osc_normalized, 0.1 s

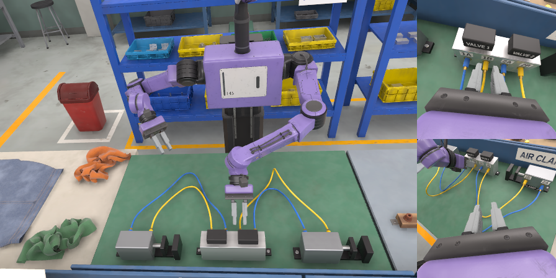R 442 -313 209, 63 47 -61, 60 -80 0, 23. L 681 -41 81, 74 -2 -67, -2 -100 0, 23. Base. Camera 1293 -40 972, -76 -9 -64, -4 99 -9

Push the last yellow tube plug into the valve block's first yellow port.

[0.000, 0.000, 0.000, 0.000, 0.000, 0.000, 0.51, -0.079, 0.001, 0.105, -0.002, -0.011, -0.001, 0.51, 0.000, 0.000, 0.000]
